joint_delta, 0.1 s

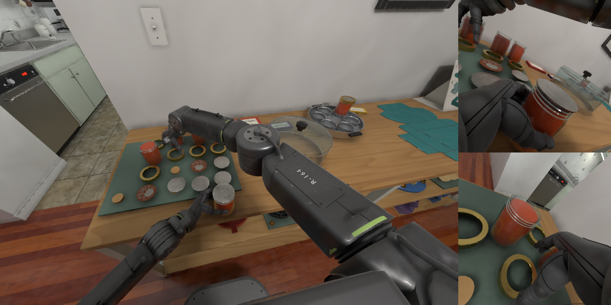R joints 85 -10 -97 34 93 -45 -1, 655 131 824, 0 0 -100, 71 71 0, 81, tips 13 -11 103, 20 89 104, 5 89 105, -8 34 55, -18 33 50. L joints 4 33 -46 128 16 -28 90, 378 -43 808, 0 -96 -29, -100 0 0, 63, tips 13 -1 104, 17 -77 105, 4 -77 105, -11 -77 103, -24 -73 92. Torso joints 608. Base. Head -11 45. Camera 133 -14 1281, 69 -14 -71, -19 -98 0

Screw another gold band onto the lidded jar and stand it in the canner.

R497500499501499503500500t500501501i500499501m500500500r500500500l500500500 L501501500500502500500485t501464494i499520499m501510500r500505500l500500500
